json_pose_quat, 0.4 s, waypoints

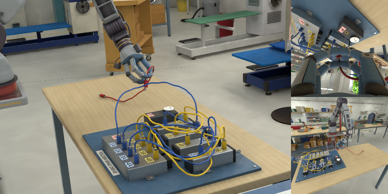R 713 -51 176, 19 -66 -73, 82 51 -25, 0, tips 18 -4 131, 18 4 132, -18 7 130, -18 -8 130. Base. Camera 151 -1615 661, 32 89 -31, 93 -36 -7
{"arm": {"position": [0.713, -0.051, 0.176], "rotation": [0.246, 0.411, 0.835, -0.272], "gripper": 0.000, "thumb": [0.018, -0.004, 0.131], "index": [0.018, 0.004, 0.132], "middle": [-0.018, 0.007, 0.130], "ring": [-0.018, -0.008, 0.130]}, "base": [0.000, 0.000, 0.000]}

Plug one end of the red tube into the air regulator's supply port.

{"arm": {"position": [0.732, -0.071, 0.118], "rotation": [0.300, 0.556, 0.747, -0.208], "thumb": [0.018, 0.020, 0.108], "index": [0.018, -0.031, 0.093], "middle": [-0.018, -0.027, 0.097], "ring": [-0.018, 0.026, 0.097]}}
